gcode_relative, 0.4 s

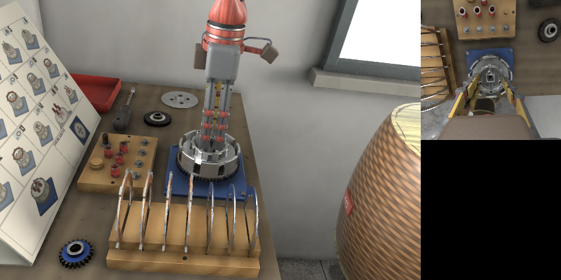R 502 11 925, 0 0 -100, 21 -98 0, 55. Base. Camera 432 551 1256, 11 -83 -55, -97 -20 12

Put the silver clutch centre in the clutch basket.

G91 G1 X0.1 Y-0.5 Z-4.5 A0.0 B0.0 C0.0 S45.5
